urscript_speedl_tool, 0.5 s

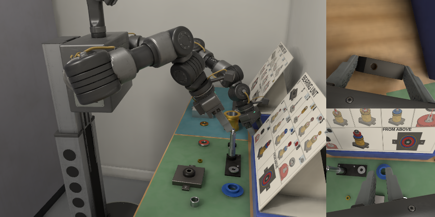R 172 364 752, 54 84 1, 1 0 -100, 19. L 392 582 1085, 41 86 -30, -59 0 -81, 80. Base. Camera 608, -1 37 93, 100 4 0

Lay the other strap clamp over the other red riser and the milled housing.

speedl(in_tool([0.000, 0.000, 0.000, 0.00, 0.00, 0.00]), a=5) # right
rq_move(212) # right
speedl(in_tool([-0.025, -0.013, -0.190, 0.05, 0.00, -0.08]), a=5) # left
rq_move(92) # left
set_base([0.000, 0.000, 0.000])
